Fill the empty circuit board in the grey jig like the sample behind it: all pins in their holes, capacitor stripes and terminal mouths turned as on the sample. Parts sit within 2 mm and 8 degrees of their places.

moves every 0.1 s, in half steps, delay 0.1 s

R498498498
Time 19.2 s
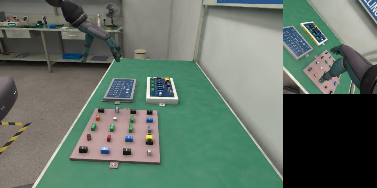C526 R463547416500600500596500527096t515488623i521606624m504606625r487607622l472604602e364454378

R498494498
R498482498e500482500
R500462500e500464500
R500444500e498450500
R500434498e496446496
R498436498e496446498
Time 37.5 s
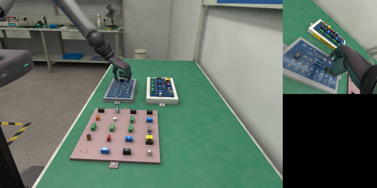C526 R477591467501600500600499495021t515521624i515572625m507543574r490541564l478539559e395470468

R516498352r500499501
R514498353r500499501
R514498353
R514498353e565520470
R514498353
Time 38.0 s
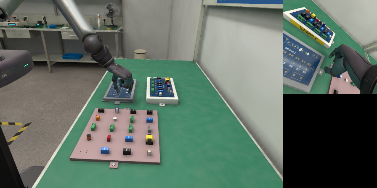C526 R481591436501600500600499495021t515521624i515572625m507543574r490540566l479540559e405474465

R514498353
R514500353
R514500353
R516500352
R516498352
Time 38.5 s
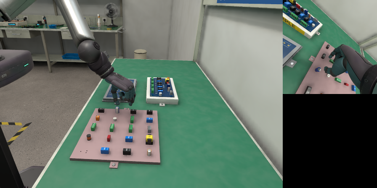C526 R484591410501600500600499495021t515521624i515572625m507543574r490540566l479540559e417478457

R514498353
R514498353
R512498353
R513500357
R512502370
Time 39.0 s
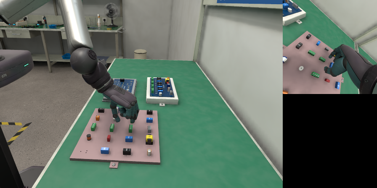C526 R488591381500600500600500495021t515521624i515572625m507543574r490540566l479540559e432483440

R511506384
R508514412500500500500
R504524439
R502528467
R500524484
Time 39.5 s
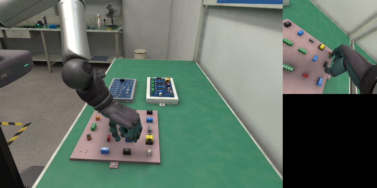C526 R490593359500600500600500495021t515521624i515572625m507543574r490540566l479540559e440488424

R499516494
R500510498
hold
hold
R498500499
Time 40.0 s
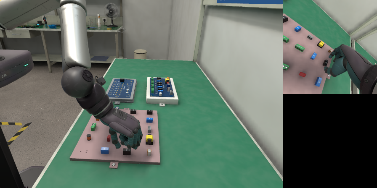C526 R490596357500600500600500495021t515521624i515572625m507543574r490540566l479540559e442491421

hold
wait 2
R498512500t500504500i500497500
R499526502
R499528502t500504500
R498520500t500503500i500497500
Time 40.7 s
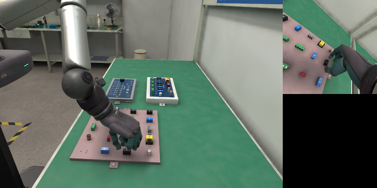C526 R490598358500600500600500495017t515524624i515570625m507543574r490540566l479540559e442492421

Rt500503500
Rt500503500i500497500
Rt500503500i500497500
Rt500503500
Rt500503500i500497500
Rt500501500i500499500
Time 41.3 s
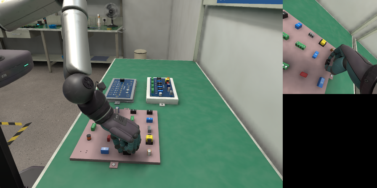C526 R490601358500600500600500495011t516529624i515566625m507543574r490540566l479540559e443494421

Rt500505499i501495499m500501499r500500499l500500499
Rt500509497i501491497m500500497r500500497l500500497
Rt500510497i501490497m500500497
Rt501510497i501490497m500500497r500500497l501500497
R498496499m500500497r500500497l501501498
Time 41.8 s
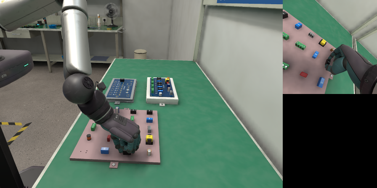C526 R490601358500600500600500495009t515530624i515565625m507543571r490540563l479540556e443494421

R498486500m500500497l501501498
R499472502m500500497r500500497l500500498
R497454513e485470522
R493444531m500500497r500501497l500500498
R491446564
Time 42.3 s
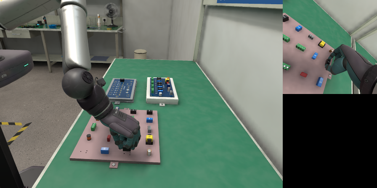C526 R490596359500600500600500495008t515530624i515565625m507544567r490540559l479540554e442491422

R486460594m500500497l500501498
R484476621
R481488634m500501498r499501499l500501499e443464596
R478496641e438470599
R477500643e433474596
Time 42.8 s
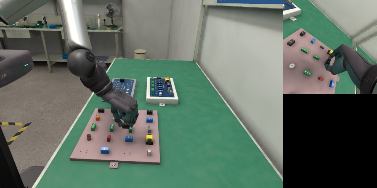C526 R488590379501600500600499494009t515530624i515565625m507544563r490541557l478541551e433482436

R477500645m500501500r500502499e429474591
R477500643500502502500e426476584
R479498643e422476577
R479498643e420478569
R479498643500500500500e420478562
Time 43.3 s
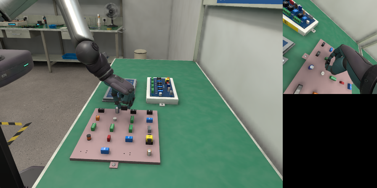C526 R484590408500600500600500494009t515530624i515565625m507545563r490543556l478542551e419477454

R479498643e422478554
R479500643e426480545
R479498643e428480536
R479498645e435478528
R479498643e443478520
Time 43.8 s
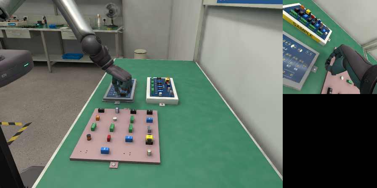C526 R480590436500600500600500494009t515530624i515565625m507545563r490543556l478542551e404473465

R479498645e453480511
R479498645e464482505
R479498645e474484502
R481496642501500498500e484488500
R478498641e490496502
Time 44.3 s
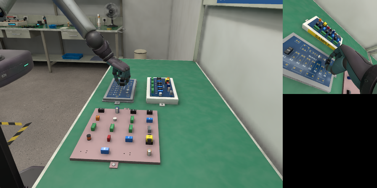C526 R477590465501600500600499494009t515530624i515565625m507545563r490543556l478542551e395469467

R476502638e493504506
R481508616e497516513
R485518590
R489528558
R493532531
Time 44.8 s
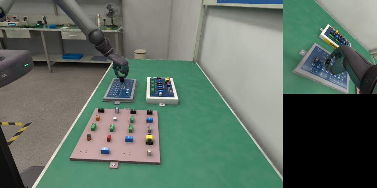C526 R474592489501600500600499494009t515530624i515565625m507545563r490543556l478542551e393470469

R496528509
R498520500
R500512498
R500506498
hold
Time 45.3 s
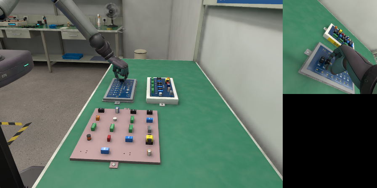C526 R473597491501600500600499494009t515530624i515565625m507545563r490543556l478542551e394475472

hold
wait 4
R498502499
R497504497
R498506499
R500506498
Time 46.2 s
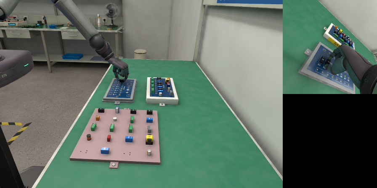C526 R473597491501600500600499494009t515530624i515565625m507545563r490543556l478542551e394476473

R500506498
R500506498
R498504499500502500500
R498504499
hold
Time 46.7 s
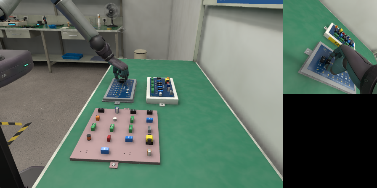C526 R473599491501600500600499494009t515530624i515565624m507545563r490543556l478542551e394477473

hold
R498506499t501517495i502484495m500500501
R498512499t502523492i503478492
R498516499t503524492i504478492
R498516499i504478492
R498516499m500500499
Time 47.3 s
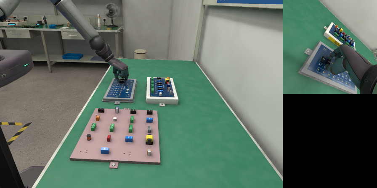C526 R473599491501600500600499493008t515531624i515564624m507545563r490543556l478542551e394478474

hold
hold
R498504499t502518494i502483495
R497498497t501506499i501494499
Rt500499500i500501500
R499496496t500497500i500503500
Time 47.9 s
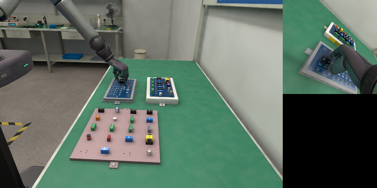C526 R473599492501600500600499493009t515530624i515565625m507545563r490543556l478542551e394478474

R498486499t500495500i500504500
R499470496
R498454482t500496500m500499503r500499502l500499501
R499446461t500496500i500501500m500499507r500498504e491454471
R497456427i500502500m500498507r500497505l501498505
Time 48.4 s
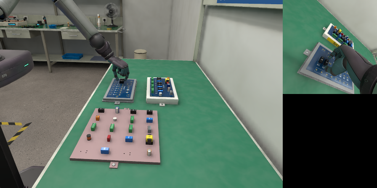C526 R473594489501600500600499493017t515524624i515569625m507544566r490542558l478541552e394473470

R498472398m499499507r500499506l501499504
R498488371m499500505
R499494358r500500504l500500502
R497496353i500501500r500500502
R495498351m500500501r500500502l500500502e500522518
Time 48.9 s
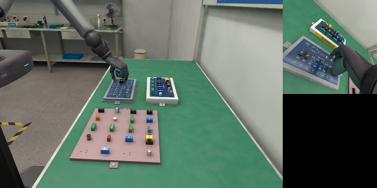C526 R474591469501600500600499493020t515522624i515571625m506543573r490540564l479539557e392469469

R495498351r500500501l500500502
R496498349
R498498348500498500500e544534502
R498498348l501500501e558532492
R498498348e570530481
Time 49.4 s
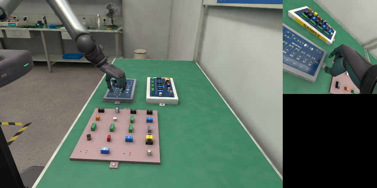C526 R473591439500600500600500493020t515522624i515572625m506543574r490540566l478539559e394475472

R496498349e578530473
R497498351e586530463
R497498351e591530451
R497498351e596530438
R496498349
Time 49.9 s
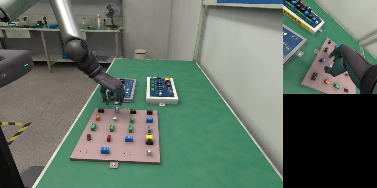C526 R473591410500600500600500494020t515522624i515572625m506543574r490540566l479539559e410481466

R496498349
R496500349
R497500351
R495500353
R496500363
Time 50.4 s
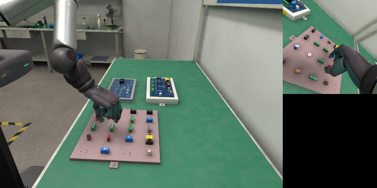C526 R473591380500600500600500494020t515522624i515572625m506543574r490540566l479539559e429487449

R496504380
R496514406e543534424
R496524433e533536449
R497528462
R498524482
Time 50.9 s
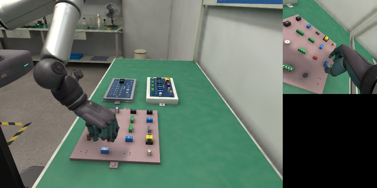C526 R473593360500600500600500494020t515522624i515572625m506543574r490540566l479539559e440493432

R499518494
R500512498
hold
hold
hold
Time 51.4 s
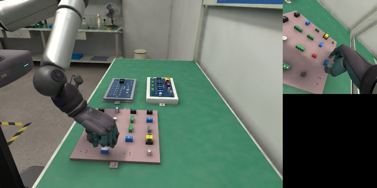C526 R473596359500600500600500494020t515522624i515572625m506543574r490540566l479539559e442496429

hold
R498512499t500504500i499497500
R498524500
R500528500i500497500
R500520500t500503500i500496500
Rt500503500
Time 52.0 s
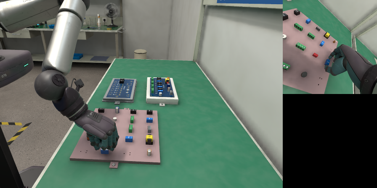C526 R473600359500600500600500494015t515526624i515570625m506543574r490540566l479539559e442498429

R498502499498500500500i500496500
Rt500503500i500496500
Rt500503500i500496500
Rt500499500i500501500
R498500499t500503499i500496499
Rt500507498i501492498m500500497r500500497l500500498
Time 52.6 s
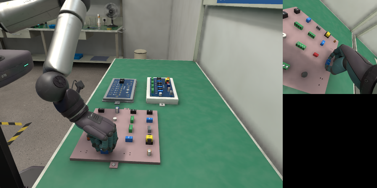C526 R473601359500600500600500494011t515528624i515566625m506543574r490540566l479539559e443499429

Rt501510497i502489497
Rm500500497r500500497l500500497
Rt501510498i501490497m500500497r500500497
Rm500500497r500500497l501501498
Rm500500497r500500497l501501498
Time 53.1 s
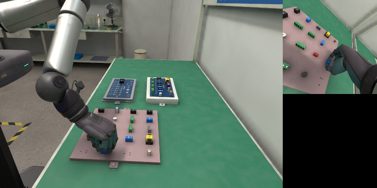C526 R473601359500600500600500494009t515530624i516565625m506543570r490540562l479539556e443499429

Rm500500497r500500497l500501498
R498500500
Rm500500497r500501497l500500498
hold
Rm500501498l500501498
hold
Rm500501499r499501499l500501499
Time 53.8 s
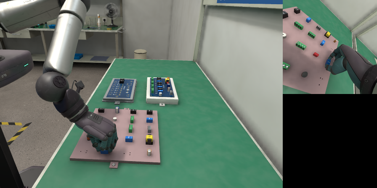C526 R473601359500600500600500494009t515530624i515565625m506544564r490541557l478541552e443499429

hold
R498492499
R498480500
R498462507
R497446521
R498444550e466452554
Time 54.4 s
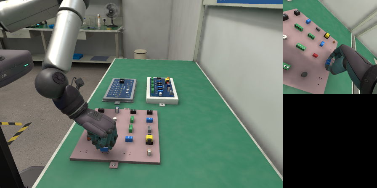C526 R473596360500600500600500494009t515530624i515565625m506545563r490542556l478542551e441495430

R498454585e453454577
R499470615e439456597
R499484634e429464606
R497494643
R496498647
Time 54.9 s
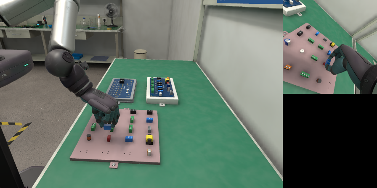C526 R473590378500600499600500494009t515530624i515565625m506545563r490542556l478542551e433488444

R497498649
R497498649
R496500647
R496500647
R496500647
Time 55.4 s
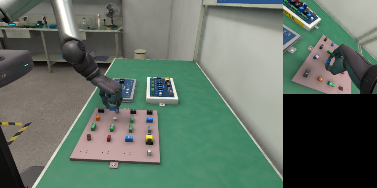C526 R473590408500600499600500494009t515530624i515565625m506545563r490542556l478542551e414482463

R497498649
R499498648
R499498648
R498498646e439466511
R497498649e454464499
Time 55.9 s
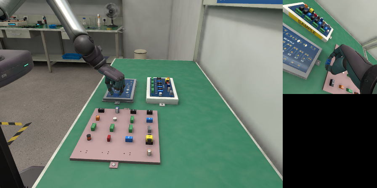C526 R473590437500600499600500494009t515530624i515565625m506545563r490542556l478542551e397476472

R497498649500502498500e471464489
R497498649
R496498647
R497498643
R498502630
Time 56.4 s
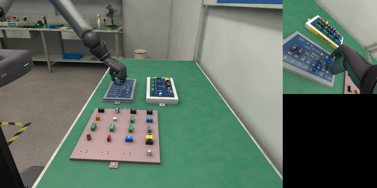C526 R473591470500600499600500493009t515530624i515565625m506545563r490542556l478542551e391469469

R498510612
R497520581
R497530548
R497530521
R497526505
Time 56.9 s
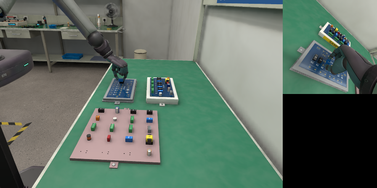C526 R473594485500600499600500493009t515530624i515565625m506545563r490542556l478542551e394471469

R498516500
R500510498
hold
hold
hold
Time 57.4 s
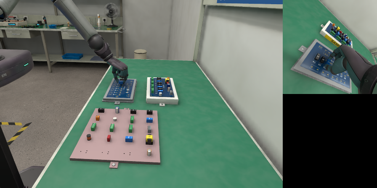C526 R473597486500600499600500493009t515530624i515565625m506545563r490542556l478542551e394474472

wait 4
R498500499
R498502499
R500504498
R500504498
R499506496e494512510
R497508497
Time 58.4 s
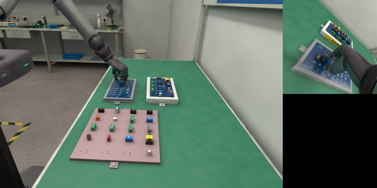C526 R473598486500600499600500493009t515530624i515565625m506545563r490542556l478542551e394475472

hold
hold
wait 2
R498506499t500513496i502487496r500501500
R498508499i502486496
Rt501514496
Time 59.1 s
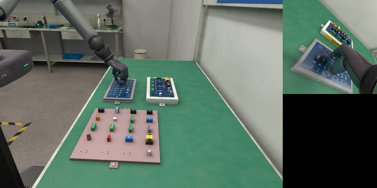C526 R473598486501600499600499493009t515530624i515564625m506545563r490542556l478542551e393476473

hold
hold
hold
R497506497t502517495i503484495
R497510497t503522492i504478492
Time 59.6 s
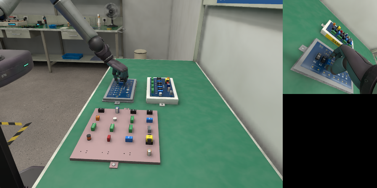C526 R473599486501600499600499493009t514530624i515564625m506545563r490543556l478542551e393477474

R497512497t503523491
R498514499t503524491i504477492
hold
hold
Ri501477491
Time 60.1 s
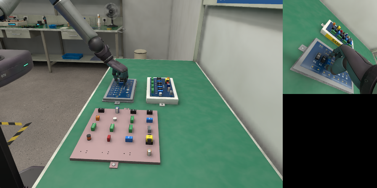C526 R473600486501600499600499493008t515531623i518564625m506545563r490543556l478542551e393478474

hold
hold
hold
R497506497t503518494i502483494
R497500497t501506499i501494499
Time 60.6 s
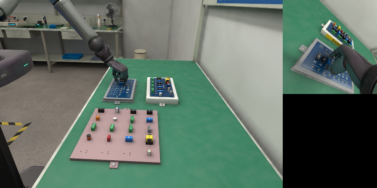C526 R473600486501600499600499493008t514531623i516564625m506545563r490543556l478542551e393478474

Rt500499500i500501500
R497498497t500497500i501503500
R497488497t500495500i500505500
R497472495t501493500i500506500m500499505r500499502l501498502
R496456484m500500506r500498506l500499503
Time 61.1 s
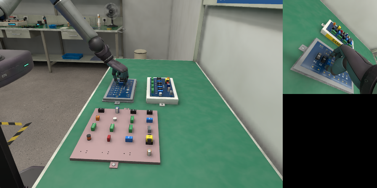C526 R473600486500600499600500493013t514527624i516567625m506545563r490543556l478542551e394477474

R492448469m500500506r500499504l501498506
R487456437m500500506r500499503l500499504
R479470406t500500501m500499505r500500502l500500503
R473486381r500500502l500500502
R472494367r500500502e457518533
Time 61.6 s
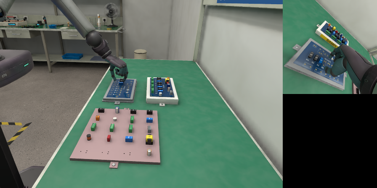C526 R472592478501600499600499493021t515522624i515572625m506543573r490541562l478540557e391469469

R471496361r500500502e460534540
R470496359502498500500r500500502l501500501e474540539
R470496359r500500502e491546533
R470496359e510548526
R470498359
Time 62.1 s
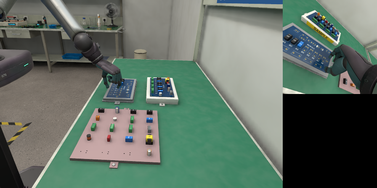C526 R466591451500600500600500494020t515522625i515572625m506543574r490541565l479539559e385475476

R471498363500500500500
R473500373
R477504388
R481514414
R485524440
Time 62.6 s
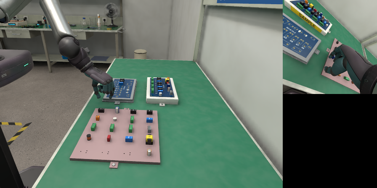C526 R461591425500600500600500494020t515522625i515572625m506543574r490541566l479539559e393484478

R491528463
R495524481
R496518493
R497512497
hold
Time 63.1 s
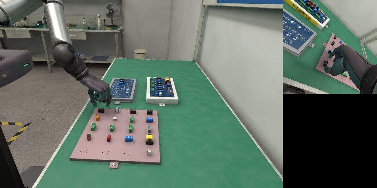C526 R459596418500600500600500494020t515522625i515572625m506543574r490541566l479539559e399492479

hold
hold
hold
R496512499500498500500t500506500i499497501
R491524498
R491526498t501506500i500495500
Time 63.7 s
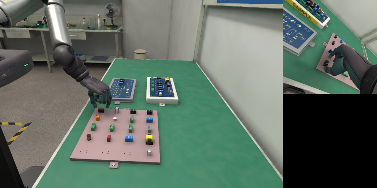C526 R459597418500600500600500494019t515523625i515572625m506543574r490541566l479539559e400494479

R493520498t500505500i500492500
Rt500505500
Rt500505500
Rt501503499i501494498
Rt501507497i502490496m500500498r500500498l500500498
